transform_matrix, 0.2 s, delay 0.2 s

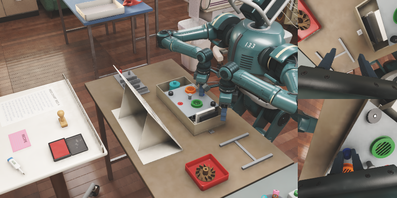R 281 -53 92, 0 -1 -100, 72 69 0, 22. L 344 206 162, -1 0 -100, -67 -74 1, 60. Base. Camera 1047 1027 1008, -32 -74 -59, -90 43 -4
right matrix: -0.693 0.721 0.004 0.281 0.721 0.693 -0.007 -0.053 -0.008 -0.002 -1.000 0.092; gripper: 0.022
left matrix: 0.743 -0.669 -0.007 0.344 -0.669 -0.743 -0.002 0.206 -0.004 0.006 -1.000 0.162; gripper: 0.060
base: 0.000 0.000 0.000

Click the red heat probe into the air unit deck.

right matrix: -0.692 0.721 0.003 0.281 0.721 0.692 -0.007 -0.053 -0.007 -0.002 -1.000 0.097; gripper: 0.032
